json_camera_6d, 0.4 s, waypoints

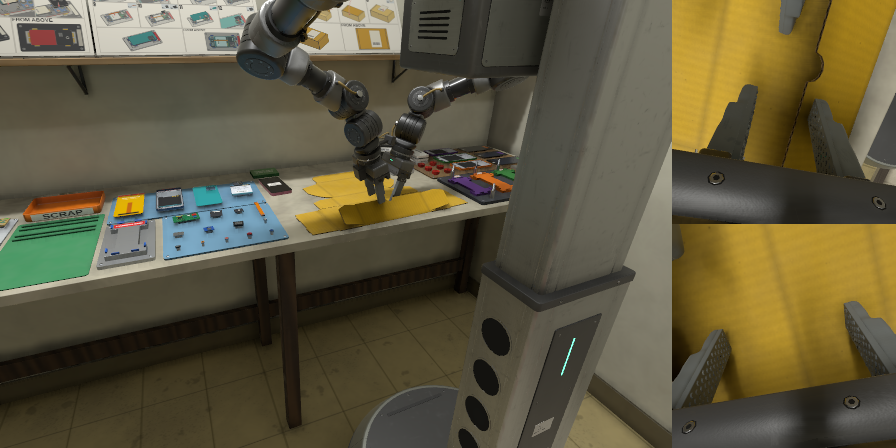R 149 -90 1205, -33 90 30, -38 -41 83, 89. L 113 -82 1108, 22 74 64, 47 49 -73, 41. Base. Camera 463, 1 -90 -44
{"right": {"position": [0.149, -0.090, 1.205], "rotation": [-0.867, -0.157, -0.473, -0.378, -0.412, 0.829], "gripper": 0.089}, "left": {"position": [0.113, -0.082, 1.108], "rotation": [0.856, -0.457, 0.241, 0.469, 0.493, -0.733], "gripper": 0.041}, "base": [0.000, 0.000, 0.000]}

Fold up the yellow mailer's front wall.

{"right": {"position": [0.148, -0.083, 1.207], "rotation": [-0.866, -0.153, -0.477, -0.384, -0.408, 0.828], "gripper": 0.090}, "left": {"position": [0.103, -0.091, 1.103], "rotation": [0.859, -0.449, 0.245, 0.471, 0.506, -0.723], "gripper": 0.032}, "base": [0.000, 0.000, 0.000]}
